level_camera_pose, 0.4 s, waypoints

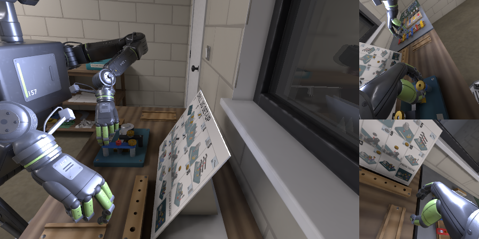R -169 356 287, -1 100 0, 98 1 -21, 50, tips 15 14 124, 24 79 125, 6 79 125, -10 41 66, -21 39 59. L -255 390 620, -1 100 0, -30 0 95, 22, tips 15 -29 124, 24 -66 125, 5 -66 125, -10 -42 56, -22 -42 51. Base. Camera 478, 2 43 90, 100 -6 0
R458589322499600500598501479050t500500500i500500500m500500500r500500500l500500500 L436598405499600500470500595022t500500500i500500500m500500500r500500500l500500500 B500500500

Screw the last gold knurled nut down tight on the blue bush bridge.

Rr500500499l501500499 L436598404499600500512500599007t501484495i499507498m501507497r499500500
